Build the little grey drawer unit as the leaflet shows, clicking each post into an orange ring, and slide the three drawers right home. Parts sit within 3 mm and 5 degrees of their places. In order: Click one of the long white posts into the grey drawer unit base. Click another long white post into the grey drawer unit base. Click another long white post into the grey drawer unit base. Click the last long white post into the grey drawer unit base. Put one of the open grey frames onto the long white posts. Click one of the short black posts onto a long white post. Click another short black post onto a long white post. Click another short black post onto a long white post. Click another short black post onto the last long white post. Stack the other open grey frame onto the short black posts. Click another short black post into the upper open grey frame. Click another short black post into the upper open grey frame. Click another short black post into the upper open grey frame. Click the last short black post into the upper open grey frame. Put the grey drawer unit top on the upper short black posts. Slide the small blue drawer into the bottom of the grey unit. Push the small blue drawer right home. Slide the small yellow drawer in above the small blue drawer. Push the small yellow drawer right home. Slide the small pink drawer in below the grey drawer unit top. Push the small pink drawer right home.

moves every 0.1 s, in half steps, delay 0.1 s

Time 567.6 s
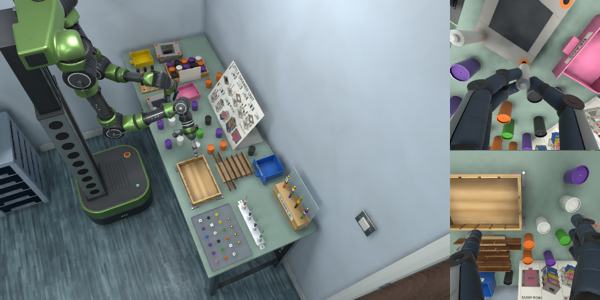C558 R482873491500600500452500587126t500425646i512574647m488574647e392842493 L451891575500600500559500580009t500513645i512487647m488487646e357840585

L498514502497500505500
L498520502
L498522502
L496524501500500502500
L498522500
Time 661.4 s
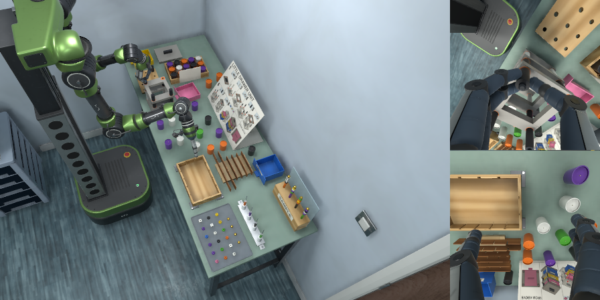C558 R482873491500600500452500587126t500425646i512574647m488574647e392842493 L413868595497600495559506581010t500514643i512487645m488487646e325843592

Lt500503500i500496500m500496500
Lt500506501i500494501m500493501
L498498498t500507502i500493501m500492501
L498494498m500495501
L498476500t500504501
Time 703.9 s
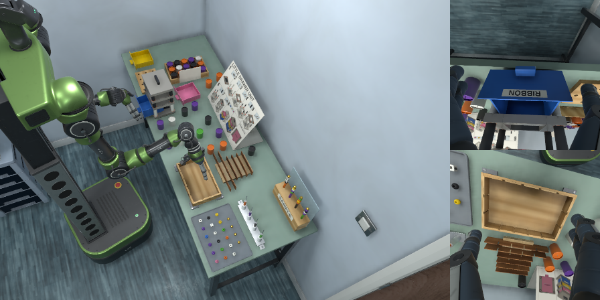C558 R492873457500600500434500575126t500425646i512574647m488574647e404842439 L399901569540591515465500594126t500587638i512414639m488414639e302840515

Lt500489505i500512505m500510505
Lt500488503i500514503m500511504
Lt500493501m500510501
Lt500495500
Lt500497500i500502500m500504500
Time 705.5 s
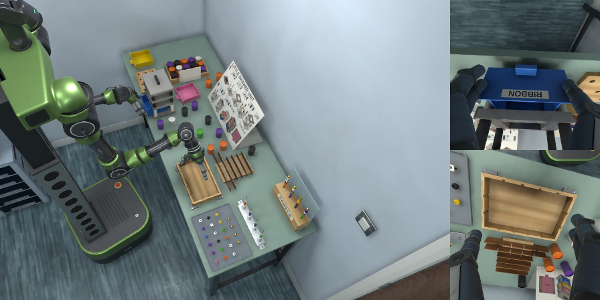C558 R492873457500600500434500575126t500425646i512574647m488574647e404842439 L407901573540591515465500594114t500566645i512435646m488435647e311842517

L528498514
L522498511
L515498508
L509500505
hold
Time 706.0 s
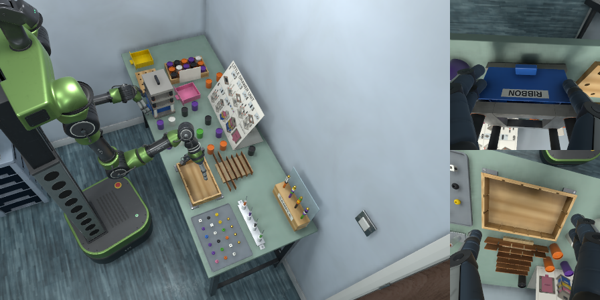C558 R492873457500600500434500575126t500425646i512574647m488574647e404842439 L413901576540591515465500594115t500566646i512435647m488435647e317843520

hold
hold
L496498499
L491496497t500504500i500496500m500496500
L485478494t500508500i500493500m500493500
L477460495
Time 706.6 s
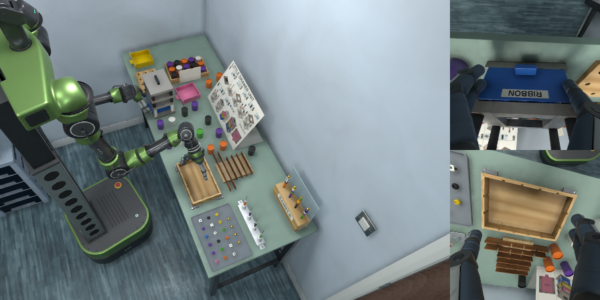C558 R492873457500600500434500575126t500425646i512574647m488574647e404842439 L413901576540591515465500594117t500567646i512434647m488434647e317843520

L457452521500500502500t500503500
L435456550
L421470581499498504500t500499500
L416484598499498506500
L415494606499496506500
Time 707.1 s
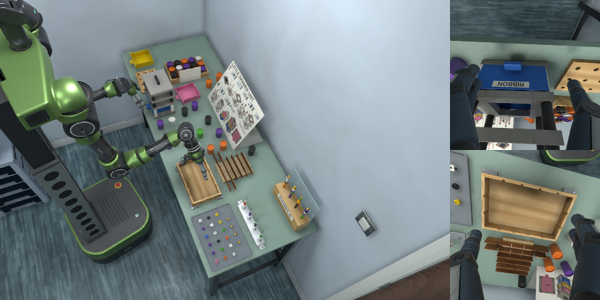C558 R492873457500600500434500575126t500425646i512574647m488574647e404842439 L404893582539591514465500594126t500573646i512428646m488427647e313842516

L416498610499496506500
L418500612499496506500
L422502613499498506500
L429502618499498506500
L436502623499496506500
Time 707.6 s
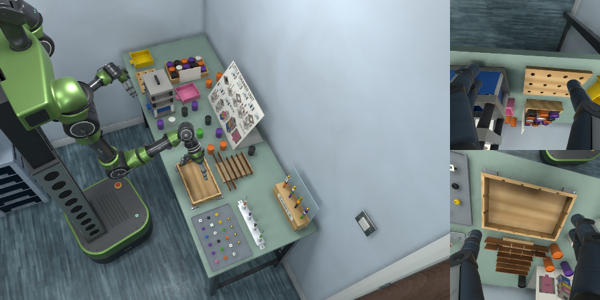C558 R492873457500600500434500575126t500425646i512574647m488574647e404842439 L387893604535593513463501593126t500573646i512428646m488428647e319843515

L449502627499496506500
L459502632499496506500
L474500633499498506500
L486500636499498508500
L502500635499498506500
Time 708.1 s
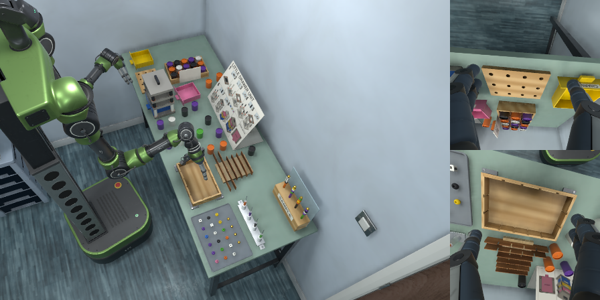C558 R492873457500600500434500575126t500425646i512574647m488574647e404842439 L378894628531594512462501592126t500573646i512428646m488428647e329843530

L517500635499496506500
L526500634499496506500
L532500633499496506500
L534502628499498506500
L533508620499498506500
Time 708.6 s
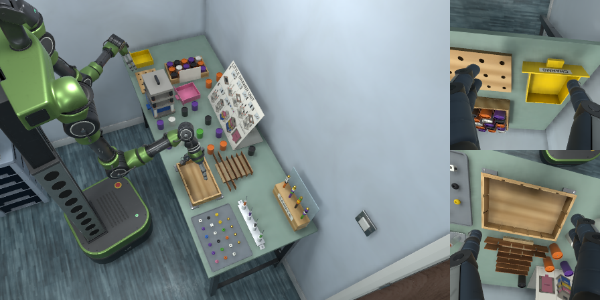C558 R492873457500600500434500575126t500425646i512574647m488574647e404842439 L380895659526596511460501592126t500573646i512428647m488428647e340836557

L524518589
L514524554
L506520523
L501510508
hold
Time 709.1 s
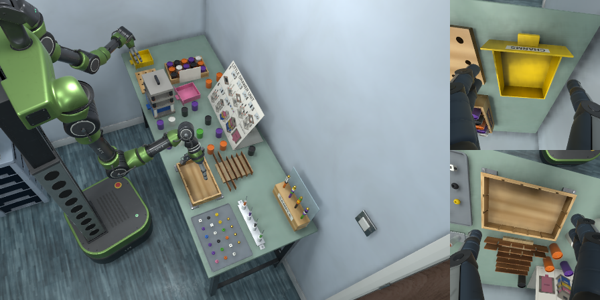C558 R492873457500600500434500575126t500425646i512574647m488574647e404842439 L385898677523597510459500591126t500573646i512428647m488428647e347824576

hold
hold
hold
L499512496
L499526496
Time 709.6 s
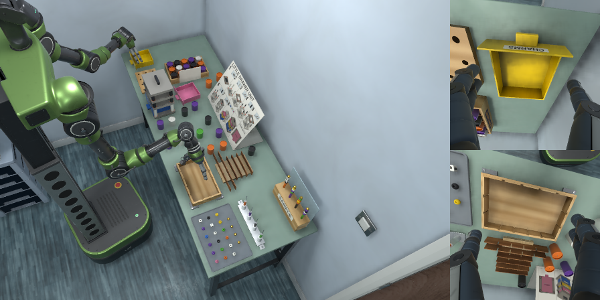C558 R492873457500600500434500575126t500425646i512574647m488574647e404842439 L385899677523597511459500591126t500573646i512428647m488428647e348823577

L499538496
L499542496
L499542496502498500500
L502536498t500496500i500504500m500504500
L499526496t500488500i500512500m500512500
